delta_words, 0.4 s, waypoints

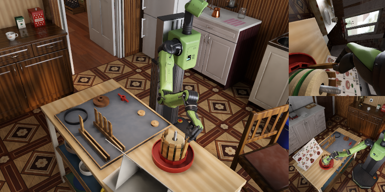R 252 923 898, -47 72 -52, 64 -13 -76, 0, tips 15 37 124, 16 53 126, 7 45 62, -10 44 55. Base. Camera 1093, 2 59 80, 100 -3 0

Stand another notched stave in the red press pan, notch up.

R left 14 down 5 near 11 tipnear 1 cw 1 tipleft 1t502511497i502489496m500500500r500500500 B500500500
